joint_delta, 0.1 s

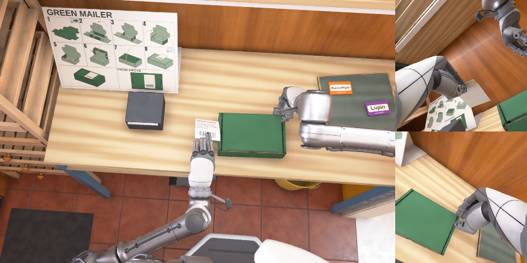R joints 62 47 -76 121 45 -79 90, 578 -83 160, -21 6 -98, 98 2 -21, 13, tips 16 36 134, 24 65 135, 6 66 135, -11 66 132. L joints -3 36 -52 135 99 62 -97, 484 146 166, 93 4 -37, -37 -1 -93, 0, tips 18 -45 134, 19 -56 136, 7 -48 68, -11 -46 61. Torso joints 818. Base. Camera 128 144 1246, 33 3 -94, 7 -100 -1

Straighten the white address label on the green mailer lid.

R500500500500500500500501t500500500i500500500 L526428475465493499458500t501488496i501514494m500500500r500500500 B500500500
